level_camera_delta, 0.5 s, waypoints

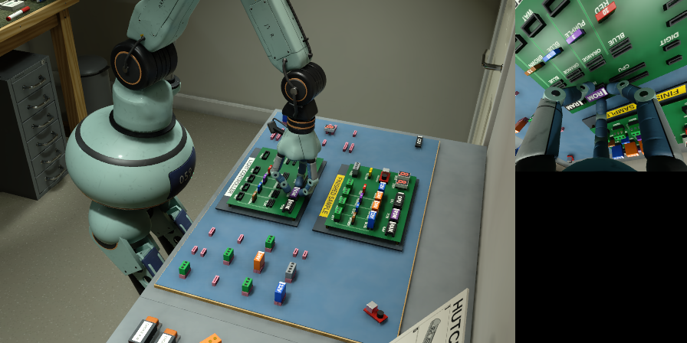R 92 777 1078, -2 100 -4, 99 3 16, 22, tips 0 -19 146, 16 9 146, -17 10 146. Base. Camera 1684, 0 56 83, 100 -1 0

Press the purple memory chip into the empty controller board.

R499487496503500499491t500505501i496498501m504498500 B500500500
